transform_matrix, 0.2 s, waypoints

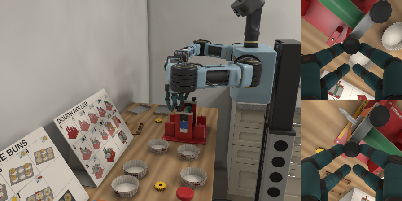R 382 -68 183, -1 0 -100, -64 77 0, 20, tips 18 -18 131, 19 18 131, -19 9 128, -19 -9 128. L 383 107 182, -1 0 -100, -64 77 0, 18, tips 19 17 131, 19 -18 131, -19 -10 129, -19 9 129. Base. Camera 159 1257 612, 27 -91 -32, -96 -28 -2
right matrix: -0.768 -0.641 -0.008 0.382 -0.641 0.768 -0.003 -0.068 0.008 0.003 -1.000 0.183; gripper: 0.020; thumb: 0.018 -0.018 0.131; index: 0.019 0.018 0.131; middle: -0.019 0.009 0.128; ring: -0.019 -0.009 0.128
left matrix: -0.766 -0.643 -0.005 0.383 -0.643 0.766 -0.003 0.107 0.006 0.001 -1.000 0.182; gripper: 0.018; thumb: 0.019 0.017 0.131; index: 0.019 -0.018 0.131; middle: -0.019 -0.010 0.129; ring: -0.019 0.009 0.129
base: 0.000 0.000 0.000

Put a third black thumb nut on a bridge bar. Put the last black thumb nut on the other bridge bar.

right matrix: -0.999 -0.032 -0.003 0.386 -0.032 0.999 -0.005 -0.080 0.004 -0.005 -1.000 0.182; gripper: 0.005; thumb: 0.018 -0.011 0.129; index: 0.019 0.010 0.129; middle: -0.019 0.009 0.129; ring: -0.019 -0.010 0.129
left matrix: -0.999 -0.035 -0.007 0.388 -0.035 0.999 0.001 0.093 0.007 0.001 -1.000 0.181; gripper: 0.004; thumb: 0.019 0.013 0.130; index: 0.019 -0.013 0.129; middle: -0.019 -0.014 0.130; ring: -0.019 0.013 0.130
